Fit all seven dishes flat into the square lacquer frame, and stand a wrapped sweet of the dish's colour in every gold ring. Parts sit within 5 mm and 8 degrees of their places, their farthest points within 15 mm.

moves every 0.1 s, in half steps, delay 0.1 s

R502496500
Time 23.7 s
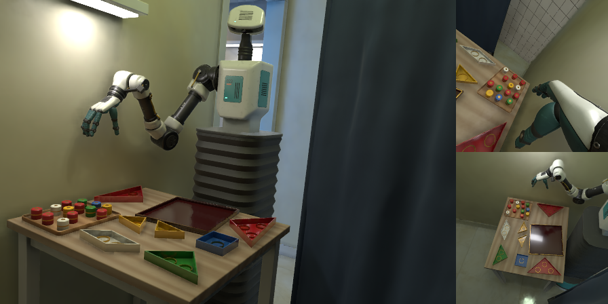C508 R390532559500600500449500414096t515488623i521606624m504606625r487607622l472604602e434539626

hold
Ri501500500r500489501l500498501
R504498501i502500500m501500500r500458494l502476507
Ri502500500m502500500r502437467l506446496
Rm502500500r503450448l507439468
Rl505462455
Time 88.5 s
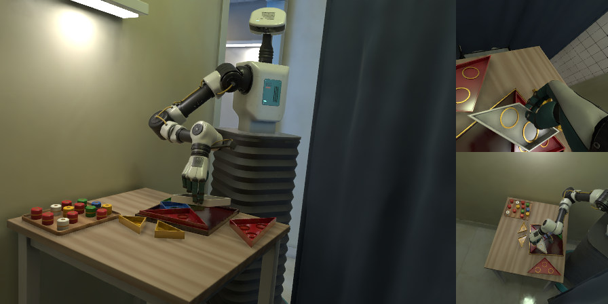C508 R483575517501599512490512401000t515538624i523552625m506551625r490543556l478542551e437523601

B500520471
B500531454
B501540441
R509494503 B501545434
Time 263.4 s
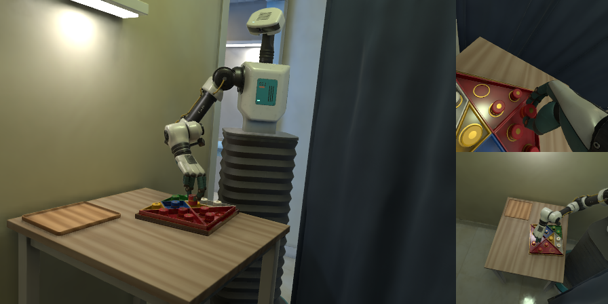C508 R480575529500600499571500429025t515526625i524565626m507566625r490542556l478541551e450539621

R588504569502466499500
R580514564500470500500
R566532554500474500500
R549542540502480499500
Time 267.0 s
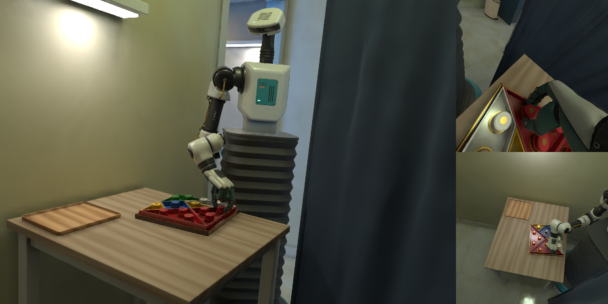C508 R502588546500600500588500453030t515523625i524567626m507569625r490542556l478541551e479550633

R499436498t500493499i499510499m500508500r500499504l500499503
R494414495t500497500r500499507l501498506
R484400487
R472398480r500500504l500500503
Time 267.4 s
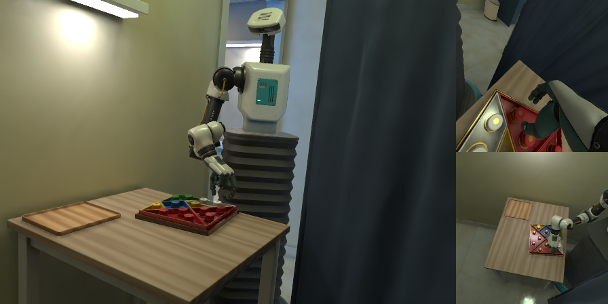C508 R501574546499600500588500453047t515516624i523578625m507577625r490541562l479540556e475550630

R459410472r500500502l500500502
R450428466501500497500r500500502
R454454468
R466476475l500500501
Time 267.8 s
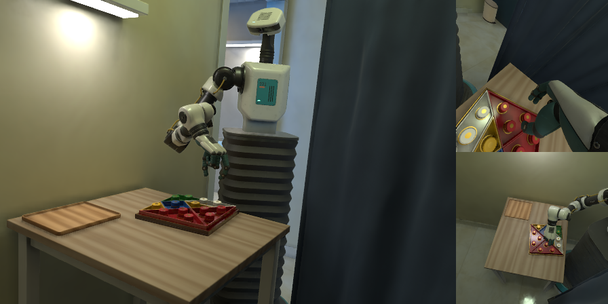C508 R490556539500600500588500453047t515516625i523578625m507577625r490541566l478539559e444535619

R484492487
hold
hold
hold
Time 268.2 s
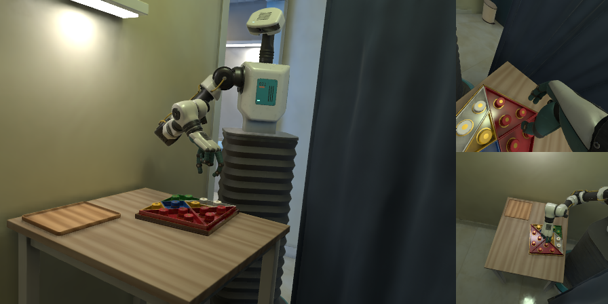C508 R488555537501600500588499453047t515516625i523578625m507577625r490541566l478539560e440531617

R502498499
hold
hold
hold
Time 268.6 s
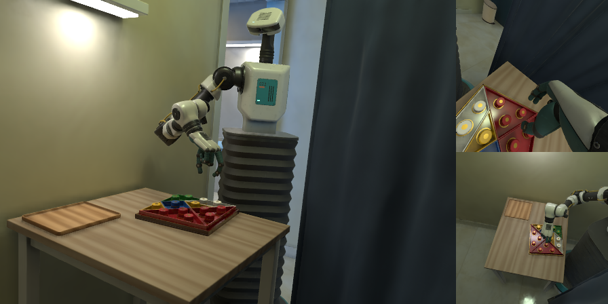C508 R488555537501600500588499453047t515516625i523578625m507577625r490541566l478539560e440531617

hold
hold
hold
hold
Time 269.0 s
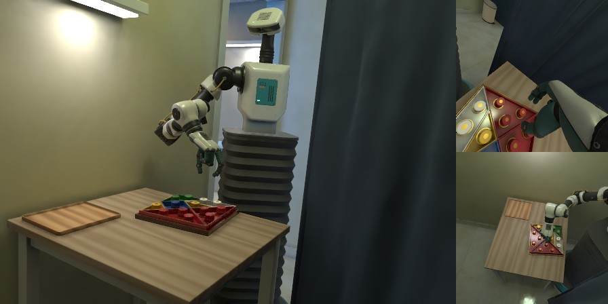C508 R488555537501600500588499453047t515516625i523578625m507577625r490541566l478539560e440531617

done
